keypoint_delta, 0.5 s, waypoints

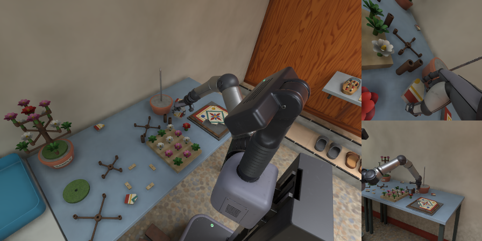R 25 810 900, 0 100 0, -95 0 32, 35, tips 13 7 105, 13 73 106, 5 36 58, -8 34 52. Base. Camera 867, 3 69 72, 100 -5 0

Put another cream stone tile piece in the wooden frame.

R627457523483499499517499502t500514499i501485499m500500497r500500497
